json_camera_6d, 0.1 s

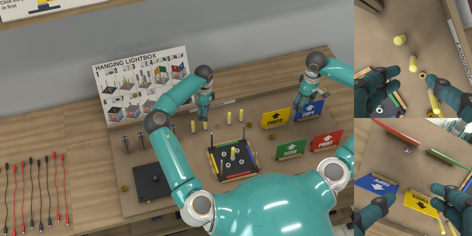R 504 -52 1689, 7 63 78, -74 55 -38, 49, tips 0 -34 146, 12 33 146, -12 33 146. L 121 -20 1837, 8 64 77, 29 -75 59, 36, tips 0 27 145, 12 -26 147, -12 -26 147. Base. Camera 1549, -8 -63 -77
{"right": {"position": [0.504, -0.052, 1.689], "rotation": [0.666, 0.548, -0.506, -0.742, 0.554, -0.377], "gripper": 0.049, "thumb": [0.000, -0.034, 0.146], "index": [0.012, 0.033, 0.146], "middle": [-0.012, 0.033, 0.146]}, "left": {"position": [0.121, -0.020, 1.837], "rotation": [-0.954, -0.176, 0.243, 0.290, -0.752, 0.592], "gripper": 0.036, "thumb": [0.000, 0.027, 0.145], "index": [0.012, -0.026, 0.147], "middle": [-0.012, -0.026, 0.147]}, "base": [0.000, 0.000, 0.000]}

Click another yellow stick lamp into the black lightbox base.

{"right": {"position": [0.504, -0.052, 1.689], "rotation": [0.666, 0.549, -0.506, -0.742, 0.554, -0.377], "gripper": 0.050, "thumb": [0.000, -0.034, 0.146], "index": [0.012, 0.033, 0.147], "middle": [-0.012, 0.033, 0.147]}, "left": {"position": [0.119, -0.021, 1.842], "rotation": [-0.954, -0.180, 0.238, 0.289, -0.756, 0.588], "gripper": 0.036, "thumb": [0.000, 0.027, 0.146], "index": [0.012, -0.026, 0.147], "middle": [-0.012, -0.026, 0.147]}, "base": [0.000, 0.000, 0.000]}
